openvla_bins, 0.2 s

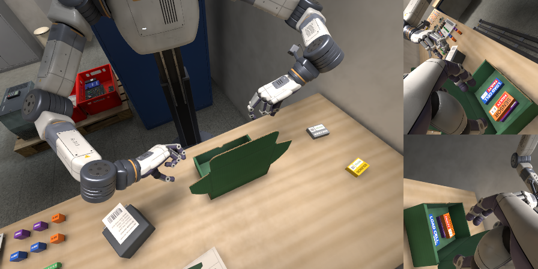R -80 101 577, 61 47 64, 36 -88 31, 57, tips 15 11 124, 24 82 125, 7 83 125, -10 40 66, -21 39 59. L 204 -70 619, -2 71 71, 99 -9 12, 53, tips 15 -14 125, 24 -82 126, 6 -82 125, -10 -40 65, -21 -39 59. Base. Camera 726, -11 -60 -79

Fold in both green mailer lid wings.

143 147 119 129 130 131 152 128 128 128 128 128 128 128 128 128 128 128 128 128 128 128 153 141 135 101 144 166 151 128 131 128 128 127 128 129 127 128 128 128 128 128 128 128 128 128 128
